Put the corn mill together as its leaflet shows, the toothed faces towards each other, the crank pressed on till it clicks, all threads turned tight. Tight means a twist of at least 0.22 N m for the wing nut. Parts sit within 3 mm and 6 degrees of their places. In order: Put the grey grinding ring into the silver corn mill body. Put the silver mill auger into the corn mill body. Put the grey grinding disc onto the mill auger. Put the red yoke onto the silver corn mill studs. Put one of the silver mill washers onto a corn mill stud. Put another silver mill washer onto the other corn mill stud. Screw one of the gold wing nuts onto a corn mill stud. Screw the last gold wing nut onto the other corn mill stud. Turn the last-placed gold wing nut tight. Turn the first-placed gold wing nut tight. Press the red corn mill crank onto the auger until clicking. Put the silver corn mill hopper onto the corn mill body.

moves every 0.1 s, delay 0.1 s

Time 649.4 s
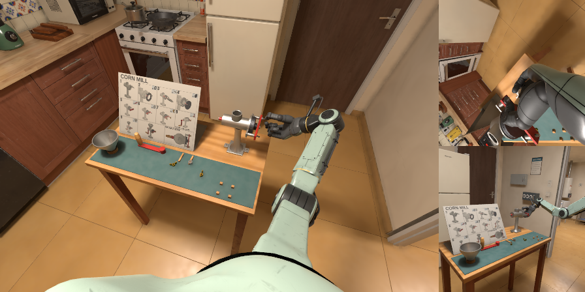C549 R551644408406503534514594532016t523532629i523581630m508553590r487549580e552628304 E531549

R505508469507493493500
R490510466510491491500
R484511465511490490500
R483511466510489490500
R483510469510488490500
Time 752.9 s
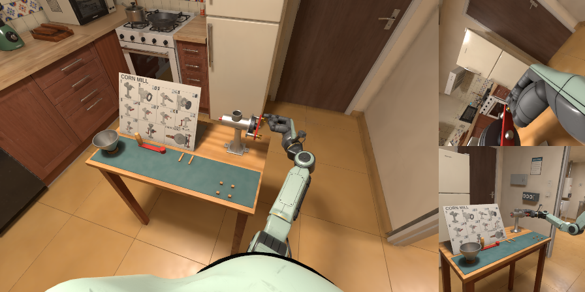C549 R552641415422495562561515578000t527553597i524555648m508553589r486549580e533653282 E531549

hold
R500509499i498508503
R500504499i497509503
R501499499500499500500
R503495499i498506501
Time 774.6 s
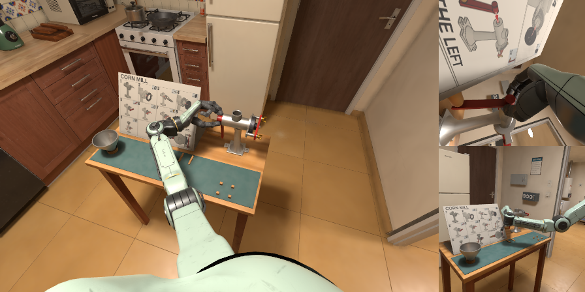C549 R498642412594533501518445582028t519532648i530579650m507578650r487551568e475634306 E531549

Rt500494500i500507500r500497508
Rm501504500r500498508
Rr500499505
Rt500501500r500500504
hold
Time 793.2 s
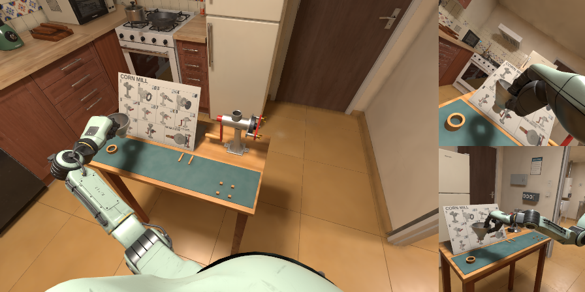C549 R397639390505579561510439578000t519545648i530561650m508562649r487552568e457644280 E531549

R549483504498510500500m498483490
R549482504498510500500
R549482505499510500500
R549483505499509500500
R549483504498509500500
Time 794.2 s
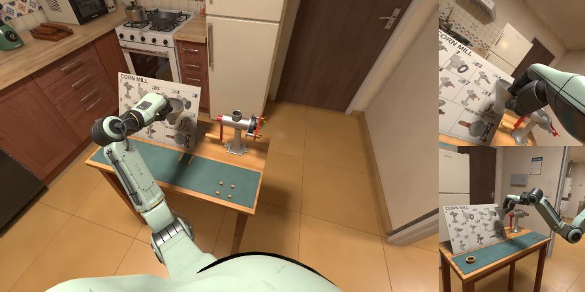C549 R452620395523584549539446574000t519545648i530561650m508561649r487552568e470645289 E531549

R548482504498509500500
R548482504499510501500
R548482505499510501500
R548482505498509500500
R549481504498509500500
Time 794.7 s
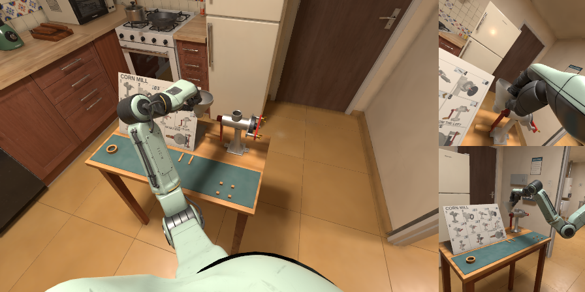C549 R480611397529586542552449568000t519545648i530561650m508561649r487552568e476641299 E531549

R548482504498509500500
R548482504498509500500t506536483i496484493m498482489
R545483504498509500500
R540485504499508500500
R531492502499506500500
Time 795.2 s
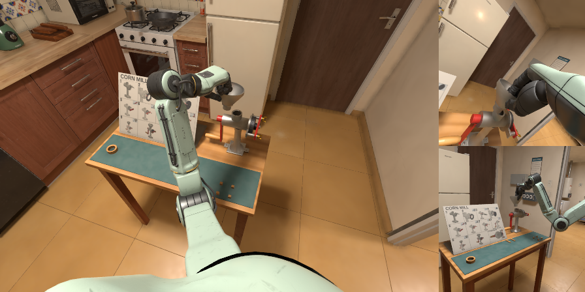C549 R505602399534588533564453561000t519545648i530561650m508561649r487552568e485634309 E531549

R519503501
R508510501500502499500
R502511500
R499508499
hold
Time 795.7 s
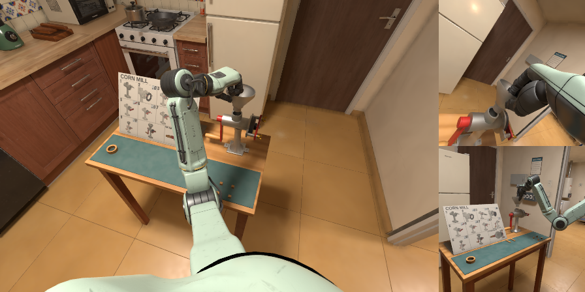C549 R511606400535588531566453559000t519545648i530561650m508561649r487552568e488636308 E531549

R500500499
hold
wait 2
R500500500
R500501501
R501501501499500501500
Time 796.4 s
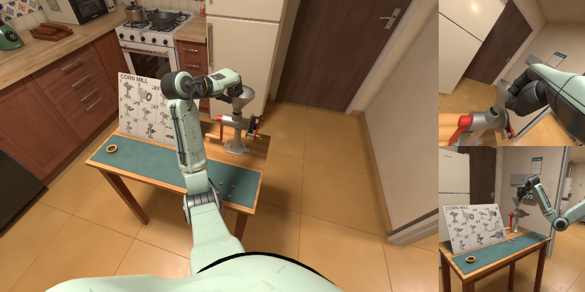C549 R511606400535588531566453559000t519545648i530561650m508561649r487552568e488636308 E531549

R501501501
R501502501499500501500
R501502501499499501500
R501501502499499501500
R501502502499500501500
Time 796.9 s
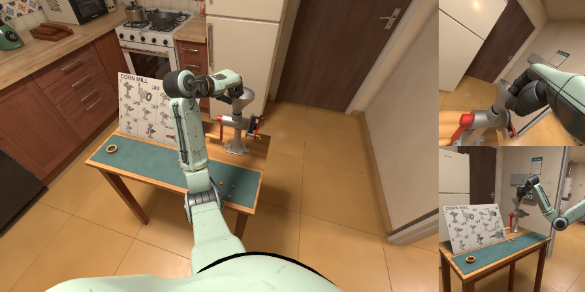C549 R511608401533590529566456561000t519545648i530561650m508561649r487552568e489636309 E531549

R501502501499500501500
R501501501
R502502501
R501502501
R499503500502500498500
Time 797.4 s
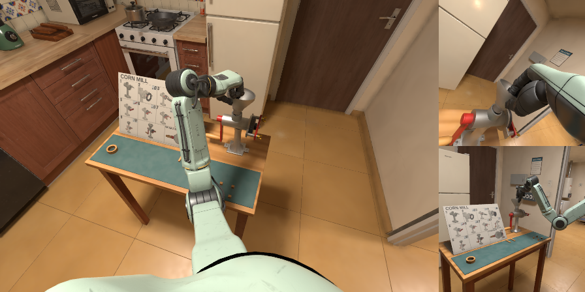C549 R512609401532591528567458561000t519545648i530561650m508561649r487552568e489636309 E531549

R497503498504500496500
R497504496504500496500
R497504496504500496500
R497504497504500495500
R497504497504500495500
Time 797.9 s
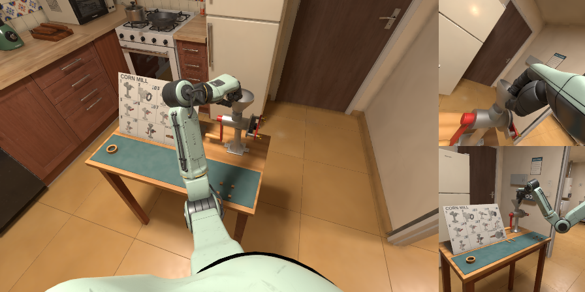C549 R510612400538586534563449558000t519545648i530561650m508561649r487552568e488641303 E531549

R496504497504500496500
R497504497504500497500
R497504497504500497500
R497505497503500497500
R498505499502500497500
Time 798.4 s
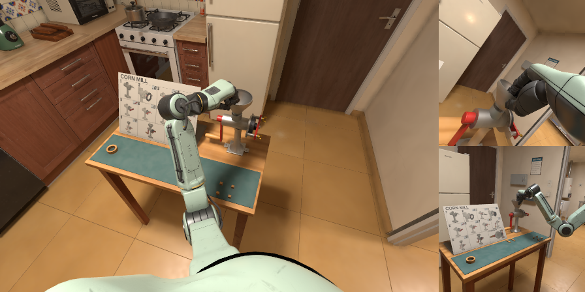C549 R509614399544581539560441554000t519545648i530561650m508561649r487552568e487645298 E531549

R500505499
R500504499
R500503500
R500502500
hold
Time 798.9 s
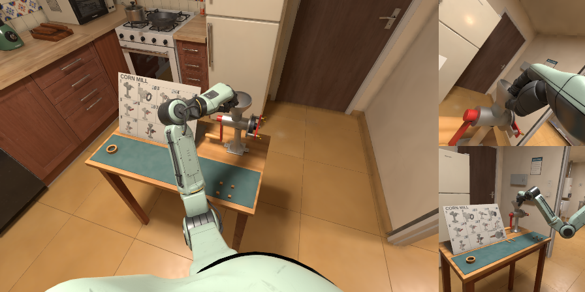C549 R509616399545580540559440554000t519545648i530561650m508561649r487552568e488647296 E531549

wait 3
Rt504529488i498487494m498486491
Rt501511496i499495498m499494497
Rt500499500i499500500m499500500
Ri499501500m499501500
Rm500501500
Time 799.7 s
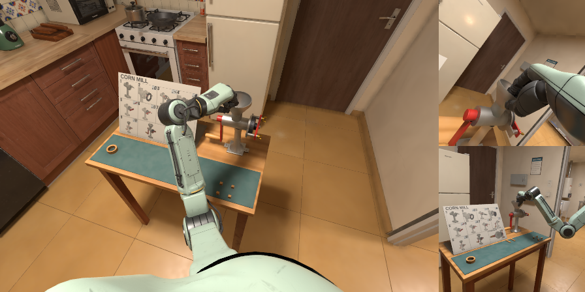C549 R509616399545580540559440554000t519542649i530562650m508562649r487552568e488647296 E531549

Rt500500499i500501500m500501500
Rt500498500i500503500m500502500
Rt500494500i500510501m500509500r500499503
Rt500492500i500514500m500514500r500498506
Rt500492500m500513500r500499506
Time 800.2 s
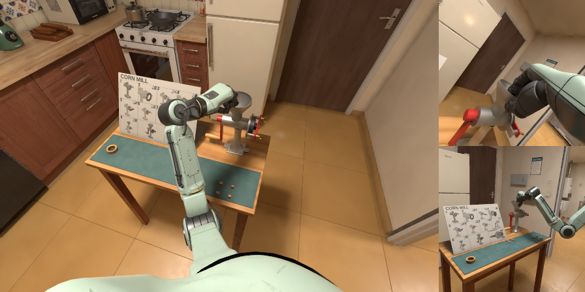C549 R509616399545580540559440554011t519539648i530570651m509568649r487551569e488647296 E531549

Rt500496500i501506499m500507500r500499506
Rt501499500r500499505
Rt501501500i501500500r500498505
hold
hold
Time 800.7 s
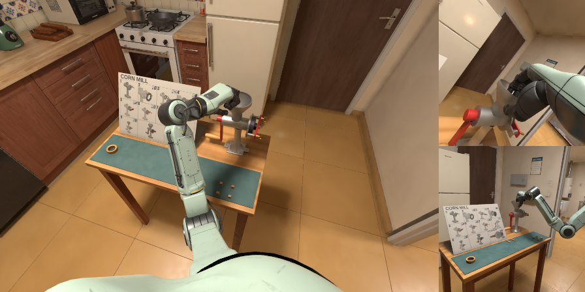C549 R509616399545580540559440554025t520534648i531578650m509578649r487549579e488647296 E531549

R498495498t500496500i500504500m500504500
R495489496t500493500i500508500m500508500
R492483493t500490500i500510500m500510500
R489479490t500489500i500511500m500511500
R486477485t500489500i500511500m500510500
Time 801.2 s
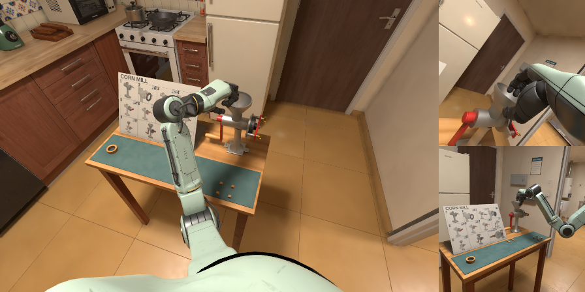C549 R505609396545580540559440554045t520524648i531588650m509589649r487548579e485645298 E531549

R484475481i500507500
R484477481
R486481484
R490487489
R494492493
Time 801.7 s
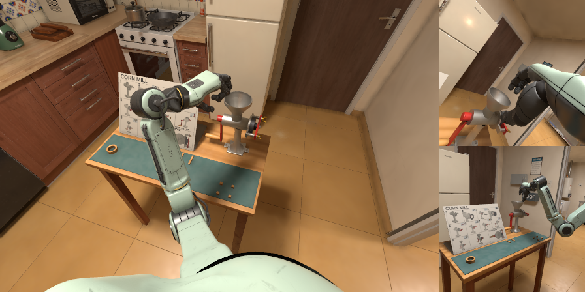C549 R497598387545580540559440554059t519517648i531595650m509595649r487548579e478641299 E531549

hold
R500499499
R500500500
hold
hold
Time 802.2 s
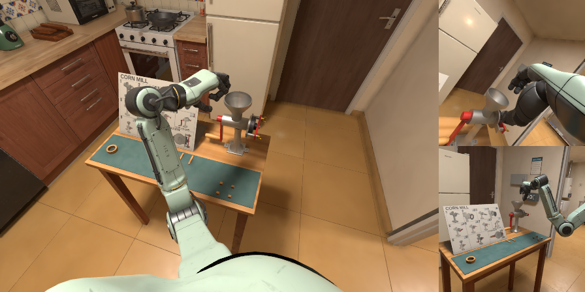C549 R497597386545580540559440554059t519517648i531595650m509595649r487548579e477641300 E531549

hold
hold
hold
hold
hold
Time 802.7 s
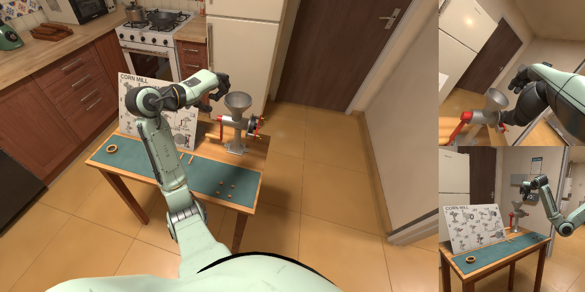C549 R497597386545580540559440554059t519517648i531595650m509595649r487548579e477641300 E531549

done
